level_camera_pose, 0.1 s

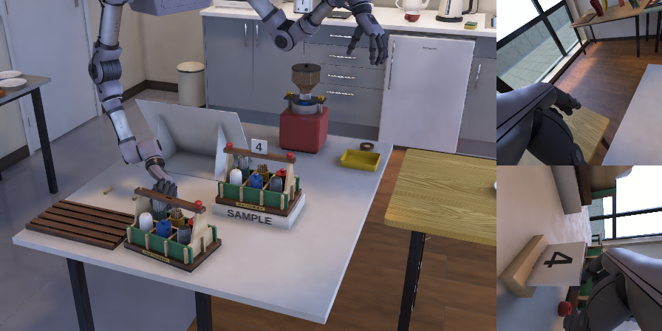R -300 929 1574, -26 71 -66, 86 -14 -49, 21, tips 15 22 124, 23 71 125, 5 44 74, -11 40 66, -27 38 60. L 373 488 1796, -17 98 -5, -59 -7 81, 96, tips 15 12 123, 26 -105 124, 5 -106 125, -16 -106 122, -40 -102 103. Base. Camera 966, 0 44 90, 100 1 0
R425732643474571434586486451021t500500500i500500500m500500500r500500500l500500500 L593622699483598495441493581096t500500500i500500500m500500500r500500500l500500500 B500500500

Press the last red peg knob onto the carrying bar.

R424734641474571434586486451021
